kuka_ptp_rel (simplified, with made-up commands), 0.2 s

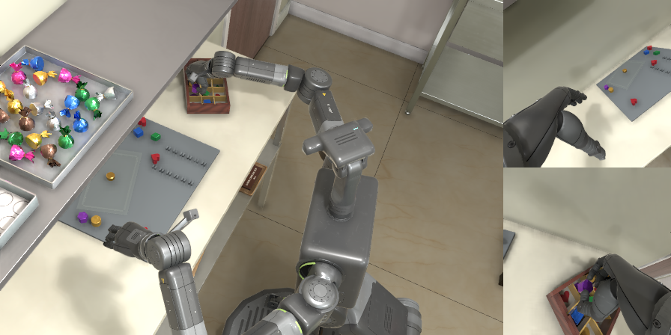R joints 96 70 -81 84 57 -73 56, 575 -527 79, 4 -3 -100, 78 -62 5, 11, tips 17 28 107, 18 65 108, 7 44 67, -10 41 59, -22 40 54. L joints 99 58 -49 105 88 -88 30, 495 238 267, 6 -17 -98, -94 33 -11, 96, tips 15 12 123, 21 -106 124, 4 -106 125, -13 -107 122, -28 -104 102. Torso joints 206. Base. Camera 217 907 1495, 5 -63 -77, -96 -24 13

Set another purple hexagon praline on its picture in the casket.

R: PTP_REL {A1 2.48, A2 1.95, A3 -3.19, A4 -6.03, A5 3.32, A6 4.81, A7 -6.75}
R: GRIP(8.3)
